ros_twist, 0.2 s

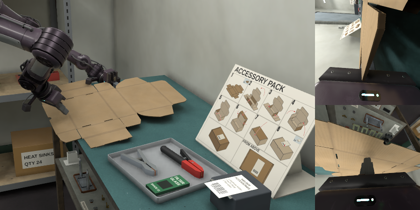R 360 -5 49, 54 34 -77, -54 84 -1, 0. L 632 198 43, 46 -87 -19, -3 20 -98, 0. Base. Camera 268 -1602 660, 26 90 -35, 96 -27 1

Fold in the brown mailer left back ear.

right_twist: {linear: {x: 0.154, y: 0.009, z: -0.023}, angular: {x: 0.25, y: -0.65, z: -0.48}}
right_gripper: {position: 0.000}
left_twist: {linear: {x: -0.001, y: -0.002, z: 0.001}, angular: {x: 0.00, y: 0.00, z: 0.00}}
left_gripper: {position: 0.001}
cmd_vel: {linear: {x: 0.000, y: 0.000}, angular: {z: 0.00}}
